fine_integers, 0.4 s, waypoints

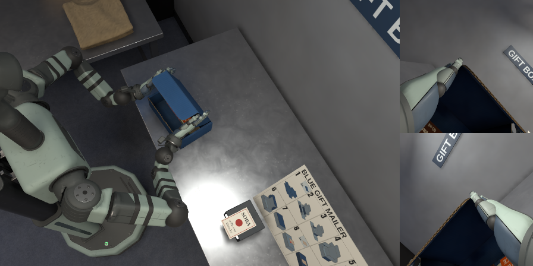R 540 -73 1005, 49 83 26, 85 -52 6, 25, tips 47 87 63, 22 120 81, 4 129 86, -10 124 79. L 538 52 1005, 46 -85 26, -87 -49 -7, 24, tips 47 -87 62, 22 -119 82, 3 -128 85, -11 -124 79. Base. Camera 221 -534 2097, 26 29 -92, 81 -59 4
53998,-7314,100476,-13347,-8160,-17990,2485,4678,8703,6255,2237,12034,8132,374,12861,8578,-1015,12382,7916,53840,5173,100507,13047,-8446,17810,2406,4709,-8708,6239,2166,-11899,8235,347,-12849,8532,-1051,-12397,7875,0,0,0

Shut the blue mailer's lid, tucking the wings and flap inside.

49579,-7419,97332,-11908,-8687,-17319,2424,4678,8701,6256,2284,11969,8142,364,12852,8590,-1815,11482,8816,49455,5384,97405,11547,-9047,17124,2467,4698,-8712,6241,2252,-11930,8221,385,-12847,8600,-1653,-11588,8790,-1,1,3
